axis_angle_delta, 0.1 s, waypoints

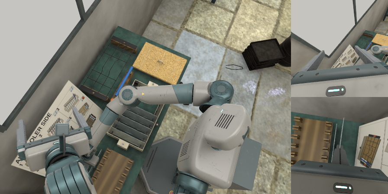R 571 288 65, 2 35 -94, 100 -5 0, 1. L 576 200 847, 66 -44 -61, -69 -68 -24, 128. Base. Camera 308 267 1460, 8 -36 -93, -92 -39 7

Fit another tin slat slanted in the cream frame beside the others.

right position: -0.6 -4.8 5.0; rotation: 0.33 0.31 -0.89 7.9; gripper: 0.0
left position: 0.0 0.0 0.0; rotation: -0.16 -0.68 0.72 0.7
base: 0.0 0.0 0.0
